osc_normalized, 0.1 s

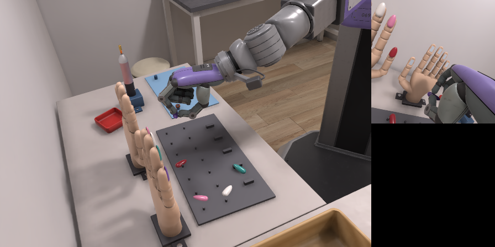R 690 -313 905, 37 -32 -87, 45 -76 47, 0, tips 18 38 104, 20 56 103, 7 34 78, -8 29 70, -17 31 62. Base. Camera 1126 35 1312, -64 -47 -61, -52 85 -11

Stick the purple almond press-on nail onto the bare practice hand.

[0.007, -0.018, 0.018, -0.074, 0.038, 0.079, 1.00, 0.000, 0.000, 0.000, 0.000, 0.000, 0.000, 0.000, 0.000, 0.000, 0.000, 0.000, 0.000, 0.000, 0.000, 0.000, 0.000, 0.000, 0.000]
